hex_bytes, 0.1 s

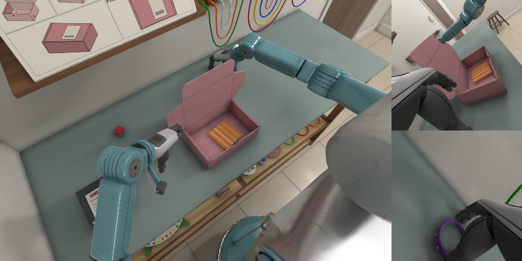R 94 731 737, -2 100 2, -72 -2 70, 92, tips 15 -7 124, 21 100 126, 4 100 125. L -79 603 292, 8 99 15, -48 17 -86, 96, tips 15 13 123, 21 -105 124, 4 -106 125. Base. Camera 1547, -2 86 52, 100 2 0

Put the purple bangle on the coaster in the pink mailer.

80080080080080080021480080D8008007F38008007ED800800800800800800800000800800800800800800800800800800800800
